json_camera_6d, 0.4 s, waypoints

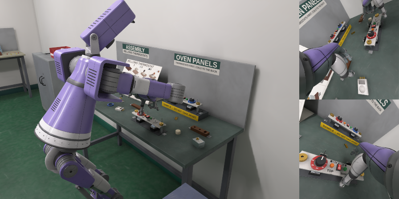R 0 73 1389, 7 92 39, 90 -22 37, 72, tips 15 -12 123, 16 105 124, 6 44 74, -10 40 66. L -173 -28 1603, 0 93 37, -100 -3 8, 35, tips 15 -22 124, 24 -72 125, 6 -72 125, -10 -40 66. Base. Camera 1493, 0 -93 -37
{"right": {"position": [0.000, 0.073, 1.389], "rotation": [-0.427, -0.326, 0.843, 0.902, -0.223, 0.370], "gripper": 0.072, "thumb": [0.015, -0.012, 0.123], "index": [0.016, 0.105, 0.124], "middle": [0.006, 0.044, 0.074], "ring": [-0.010, 0.040, 0.066]}, "left": {"position": [-0.173, -0.028, 1.603], "rotation": [-0.081, 0.372, -0.925, -0.997, -0.027, 0.077], "gripper": 0.035, "thumb": [0.015, -0.022, 0.124], "index": [0.024, -0.072, 0.125], "middle": [0.006, -0.072, 0.125], "ring": [-0.010, -0.040, 0.066]}, "base": [0.000, 0.000, 0.000]}

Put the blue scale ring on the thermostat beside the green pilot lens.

{"right": {"position": [-0.001, 0.073, 1.389], "rotation": [-0.427, -0.325, 0.844, 0.902, -0.223, 0.370], "gripper": 0.071, "thumb": [0.015, -0.012, 0.123], "index": [0.016, 0.106, 0.124], "middle": [0.006, 0.044, 0.074], "ring": [-0.010, 0.040, 0.065]}, "left": {"position": [-0.173, -0.028, 1.604], "rotation": [-0.081, 0.371, -0.925, -0.997, -0.026, 0.077], "gripper": 0.035, "thumb": [0.015, -0.021, 0.124], "index": [0.024, -0.071, 0.125], "middle": [0.006, -0.071, 0.125], "ring": [-0.010, -0.040, 0.066]}, "base": [0.000, 0.030, 0.000]}
